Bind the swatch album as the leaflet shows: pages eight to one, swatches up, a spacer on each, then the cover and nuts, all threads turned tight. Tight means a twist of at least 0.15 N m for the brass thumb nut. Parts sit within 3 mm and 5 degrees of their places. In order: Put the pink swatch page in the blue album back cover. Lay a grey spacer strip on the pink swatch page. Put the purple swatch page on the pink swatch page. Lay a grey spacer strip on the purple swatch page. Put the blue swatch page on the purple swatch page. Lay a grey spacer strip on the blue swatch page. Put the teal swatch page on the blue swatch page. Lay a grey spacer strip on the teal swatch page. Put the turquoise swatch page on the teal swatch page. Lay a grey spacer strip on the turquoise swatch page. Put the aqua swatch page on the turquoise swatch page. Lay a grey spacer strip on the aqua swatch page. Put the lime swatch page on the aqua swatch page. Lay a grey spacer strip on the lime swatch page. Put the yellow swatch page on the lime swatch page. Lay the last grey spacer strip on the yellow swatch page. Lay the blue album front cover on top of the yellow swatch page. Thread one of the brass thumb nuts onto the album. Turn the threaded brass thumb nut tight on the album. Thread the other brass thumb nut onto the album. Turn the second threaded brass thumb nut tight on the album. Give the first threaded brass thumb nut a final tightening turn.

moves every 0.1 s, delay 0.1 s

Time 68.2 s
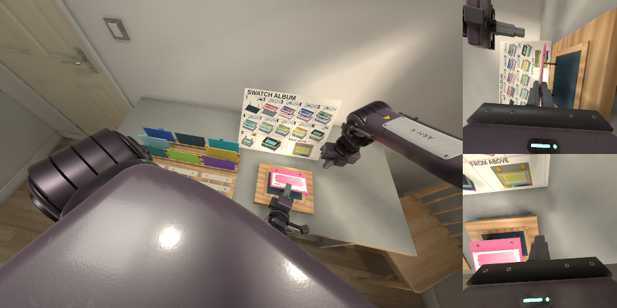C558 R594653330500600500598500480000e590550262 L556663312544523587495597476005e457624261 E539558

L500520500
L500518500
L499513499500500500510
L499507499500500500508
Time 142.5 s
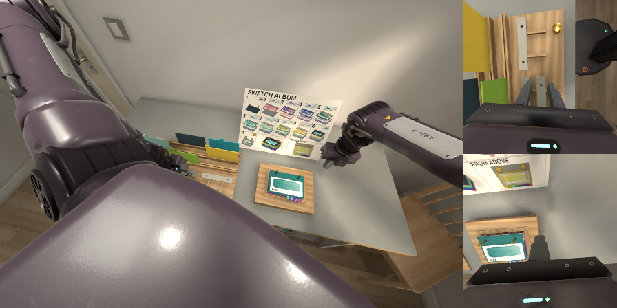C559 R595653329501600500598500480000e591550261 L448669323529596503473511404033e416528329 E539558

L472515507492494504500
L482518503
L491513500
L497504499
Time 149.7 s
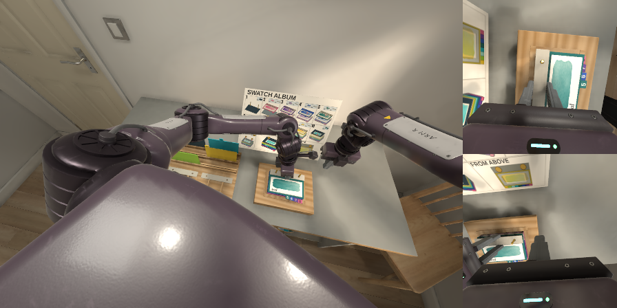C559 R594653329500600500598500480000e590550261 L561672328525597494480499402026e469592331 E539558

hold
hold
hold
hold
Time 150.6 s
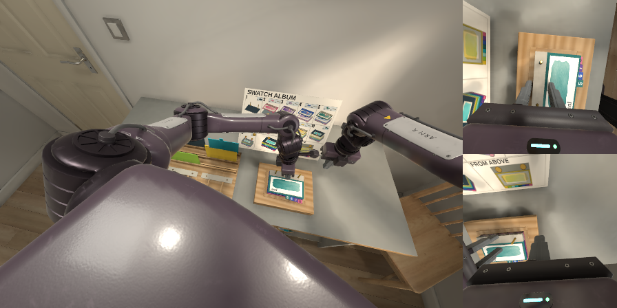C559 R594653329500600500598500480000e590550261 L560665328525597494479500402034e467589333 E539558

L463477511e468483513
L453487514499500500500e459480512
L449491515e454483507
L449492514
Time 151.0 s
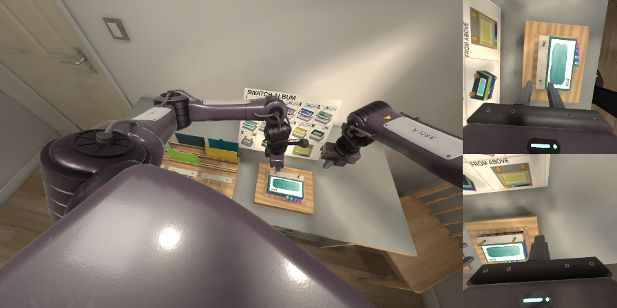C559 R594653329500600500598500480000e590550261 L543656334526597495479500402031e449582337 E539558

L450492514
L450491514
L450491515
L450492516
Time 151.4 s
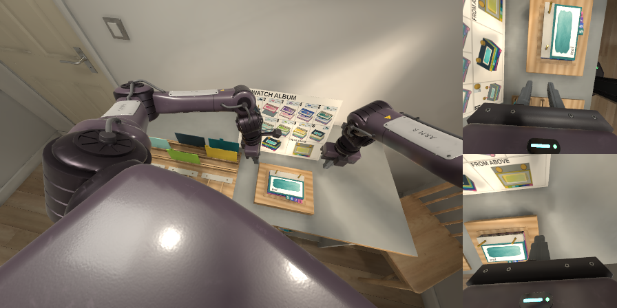C559 R594653329500600500598500480000e591549261 L523653340526596494479500402031e433576336 E539558

L451493518499500501500
L452493519
L455494519
L459495518
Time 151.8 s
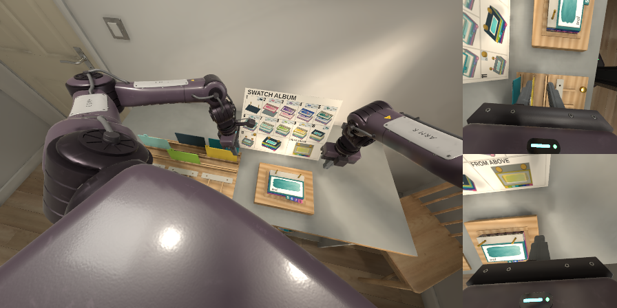C559 R595653329500600500598500480000e591550261 L502650348525597493479499402031e416566330 E539558

L468496514
L477497509
L488498504
L497498501500499500500
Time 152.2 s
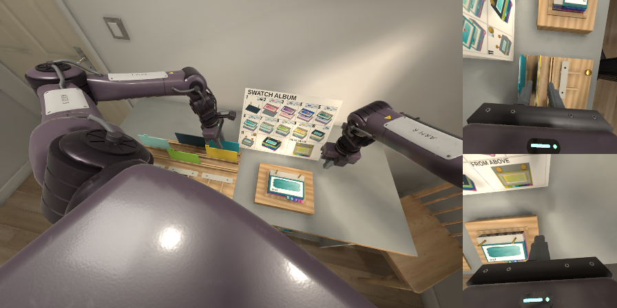C559 R595653329501600500598500480000e591550261 L487648355525597493479499402031e408558325 E539558

L500499499
L500499498500500500500
L500500500
L503503508
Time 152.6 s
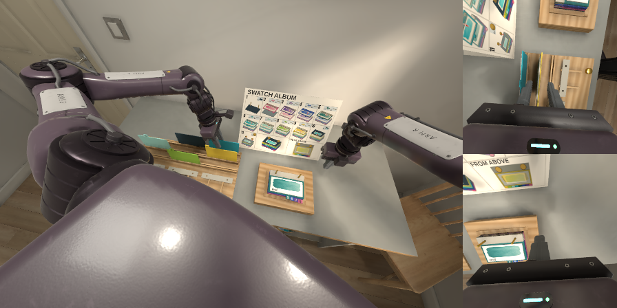C559 R595653329500600500598500480000e591550261 L486648355525597493480498402031e407558325 E539558

L505507518
L507511524500499500500
L507514525
L505519516501499500500
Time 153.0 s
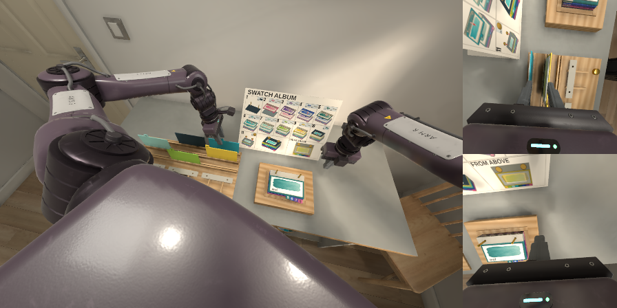C559 R595653329501600500598500480000e591550261 L489652364525596493480498402031e414564329 E539558

L502523506
L500524500
L499520499501500500469
L499513498
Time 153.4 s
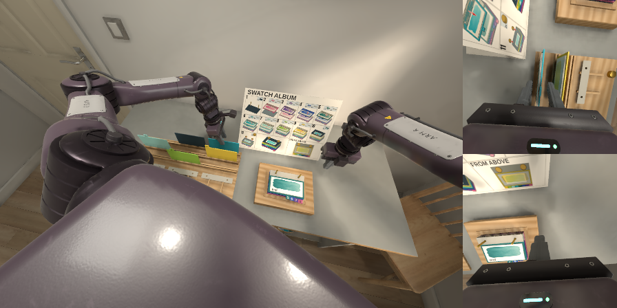C559 R595653329501600500598500480000e591549261 L489663367525597494481498402031e416569330 E539558

L500505499
hold
hold
hold
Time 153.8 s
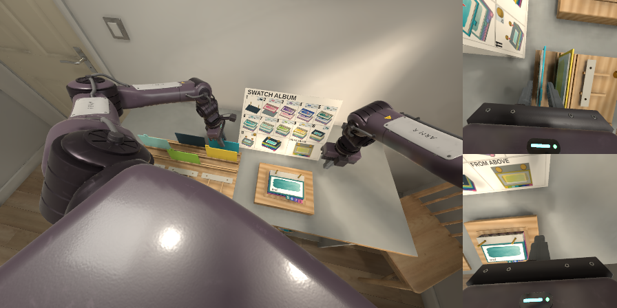C559 R595653329500600500598500480000e591550261 L489665367525597494481499402021e417569330 E539558

hold
hold
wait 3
L500498497
hold
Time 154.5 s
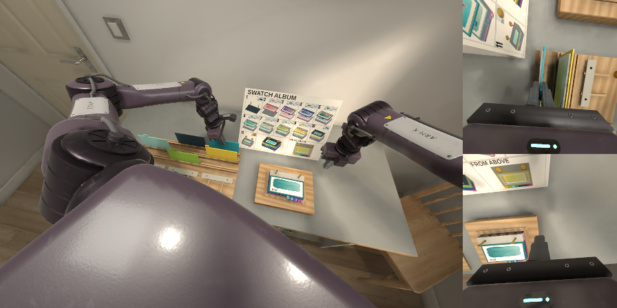C559 R595653329500600500598500480000e591549261 L489665367525597495481499402005e417569329 E539558

hold
L500487497
L500474496500500500500
L499467494505501499500
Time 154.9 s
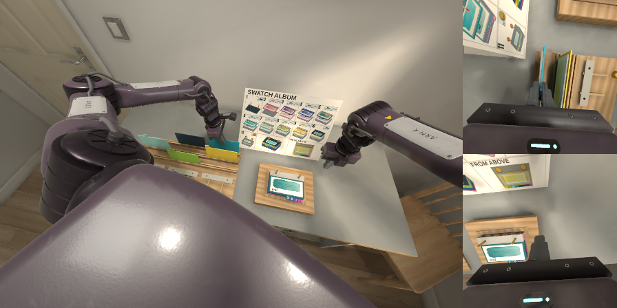C559 R595653329500600500598500480000e591549260 L489660367525597495481500402005e415567329 E539558

L499465490511502497500
L499466489516503496500
L500469488517503495500
L502472488517504495500
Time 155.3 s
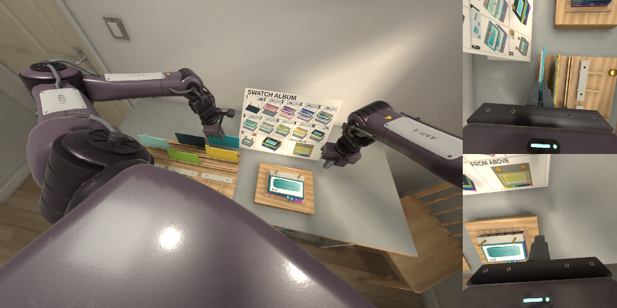C559 R595653329500600500598500480000e591550261 L489646363530594514478522405005e404555323 E539558

L505475489517505494500
L509479488517505494500
L514483488516506493500
L519489488515508493500
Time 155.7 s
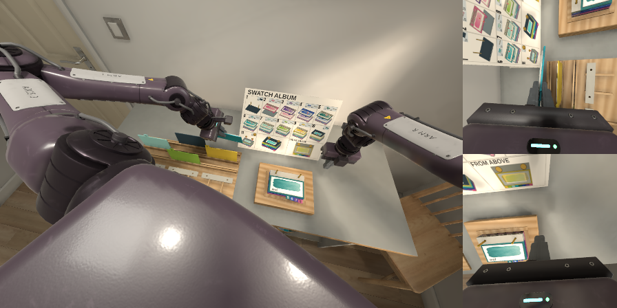C559 R595653329500600500598500480000e591550261 L493637359540585534474547416005e399545316 E539558

L523494488514509493500
L528499488514510492500
L531503489513511492500
L532504489513511492500
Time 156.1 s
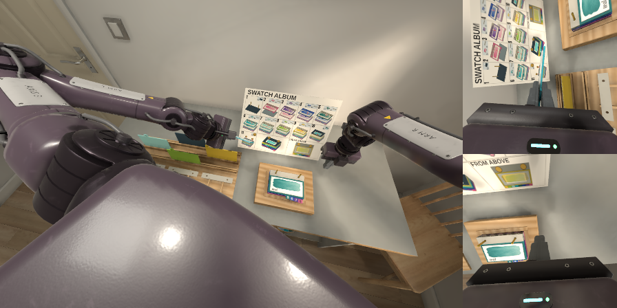C559 R595653329500600500598500480000e591550261 L503636355553573543469564430005e399545317 E539558

L532505488513510492500
L534506484514509492500
L538506481515509492500
L541508477515506492500
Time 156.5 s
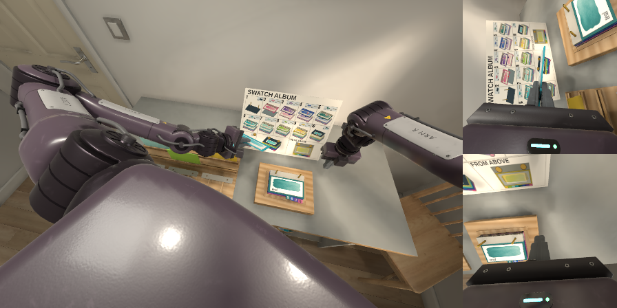C559 R595653329501600500598500480000e591550261 L520639348569555547468581452005e405563322 E539558

L542510474514502492500e532562504
L540511469513496494500
L538510466511491495500
L534512464509487496500
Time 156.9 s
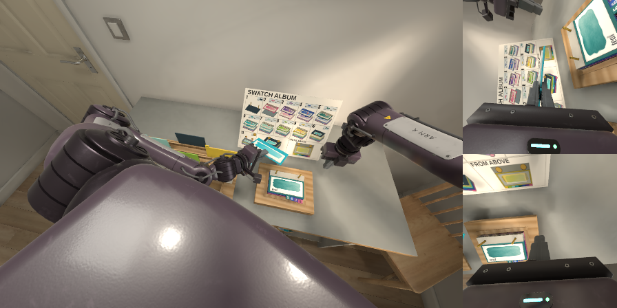C559 R595653329501600500598500480000e591550261 L535644338572540557476591466005e416584322 E539558

L531512463508484496500
L530512462507483497500
L529511462506483497500e557550427
L527512465506483497500e550537416
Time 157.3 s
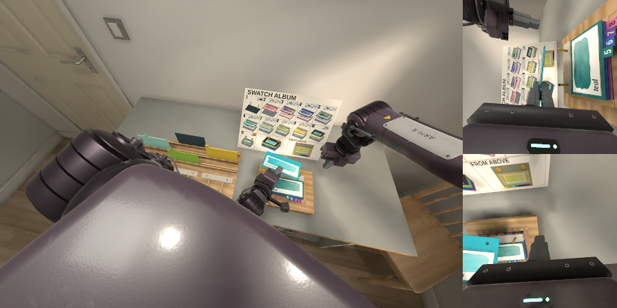C559 R594653329500600500598500480000e591550261 L549649323558530576488595472005e440614305 E539558

L523514468505485498500e544521420
L514516480503491499500e528508445
L505518492e511501471
L500512499500500499500e503500489
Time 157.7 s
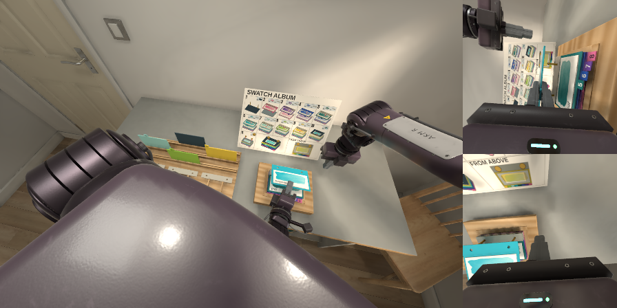C558 R594653330500600500598500480000e590550262 L557657313544524587494597476005e458624272 E539558

hold
hold
L499499499
hold
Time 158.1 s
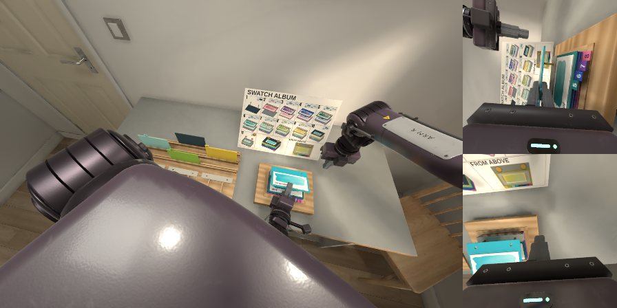C558 R594653330500600500598500480000e590550262 L557658312544524587495597476005e458624270 E539558

hold
L499500500
hold
hold
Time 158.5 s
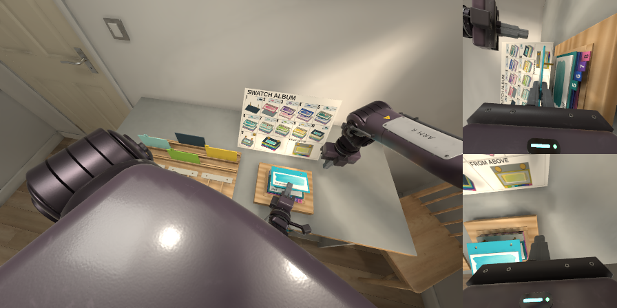C558 R594653330500600500598500480000e590550262 L557659313544524587495597476005e458624270 E539558

hold
hold
L499499500e501500494
L499501500e500500491
L499503499e501500492
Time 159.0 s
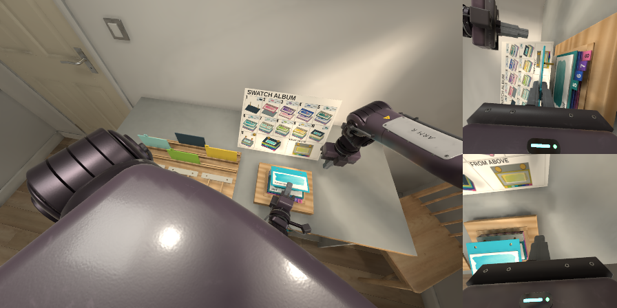C558 R594653330500600500598500480000e590550262 L557659313544524587495597476005e457624268 E539558

L499503499e502500493
L500503499e502500494
hold
L499500500
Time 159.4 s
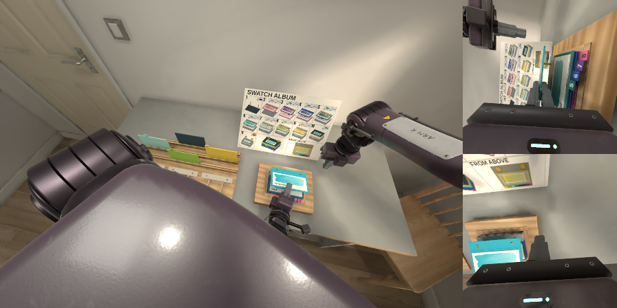C558 R594653330500600500598500480000e590550262 L557660313544524587495597476005e457624266 E539558

hold
hold
L499500500500499500500
L499501500e502500492
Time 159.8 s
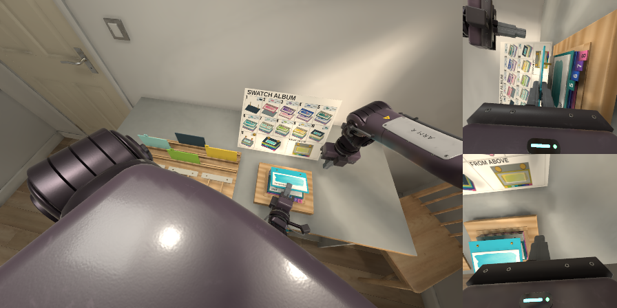C558 R594653330500600500598500480000e590550262 L557661313544524587495597476005e457624266 E539558

L499506499e501499488
L499512499e503499492
L499512499
L499511499500500500510
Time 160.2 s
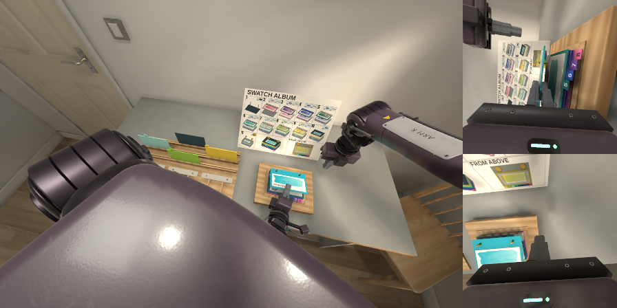C558 R594653330500600500598500480000e590550262 L557664313544523587495597476005e458624263 E539558

L499506499500500500508
hold
L499499499
hold
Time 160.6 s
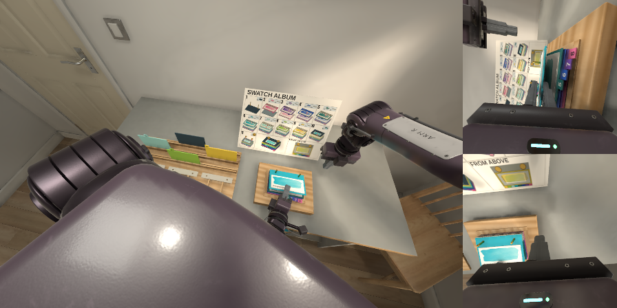C558 R594653330500600500598500480000e590550262 L557666313544523587495597476013e459624262 E539558

hold
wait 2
L497499490
L495499480500500500520e497498486
L490496478499501500500e489497482
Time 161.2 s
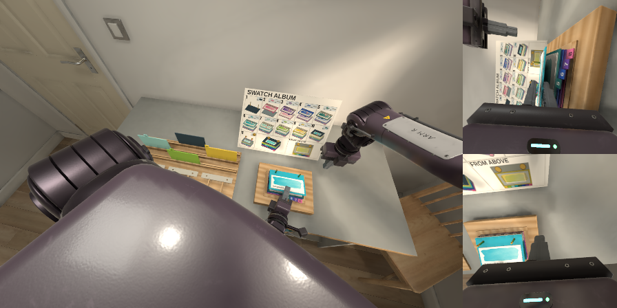C558 R594653330500600500598500480000e590550262 L556666310544524587495597476013e458624261 E539558

L484492482498503501500e477497486
L473485492495506502500e457496502
L463478503492508502500
L456480511490511503500
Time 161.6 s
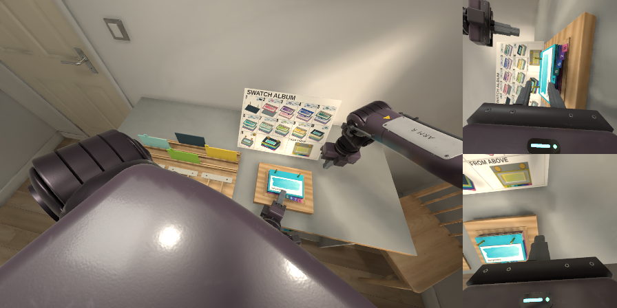C558 R594653330500600500598500480000e590550262 L545660305549531581490595469033e439621259 E539558

L454487515489512505500
L456495519489512506500
L458502522489513507500
L459506523488513508500
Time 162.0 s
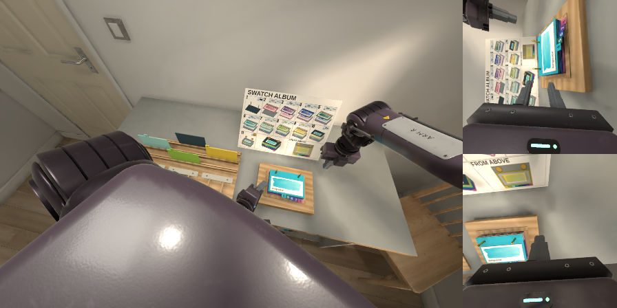C558 R595653330500600500598500480000e591550262 L526658313560549563475587456033e412608278 E539558

L459507523488512509500
L459507523489512508500
L459507522489512508500
L457506521488511508500
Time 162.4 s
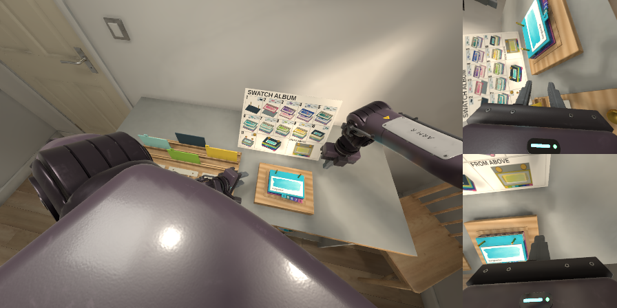C559 R595653330501600500598499480000e591550261 L508661323562566542456574449033e398579304 E539558

L453506521487510509500
L450506519487508508500
L448506517488504508500
L445505513488500507500e515453514
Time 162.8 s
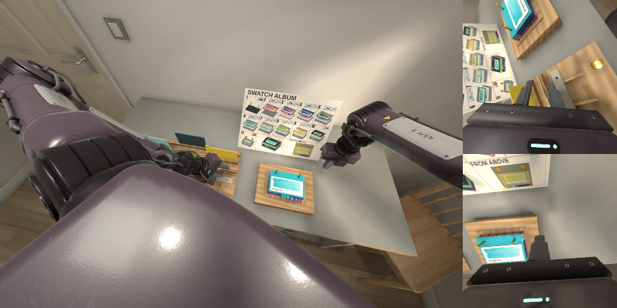C559 R595653329500600500598500480000e591550261 L489664330558578523443559443033e400553318 E539558

L443504509489496506500e513462508
L443503506490492506500
L444504503490490506500
L444503503491489506500
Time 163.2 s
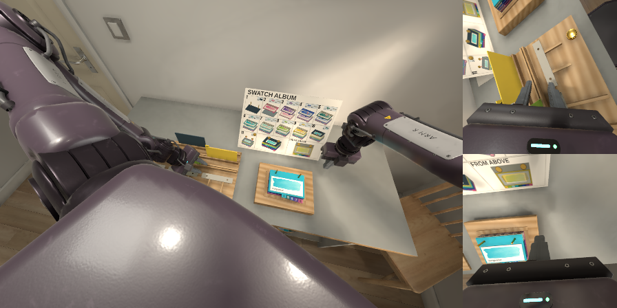C559 R595653329501600500598500480000e591550261 L462666335548587513445541428033e408532324 E539558

L443503501490488506500
L444503501490488506500
L444503501491488506500
L443503501491488506500
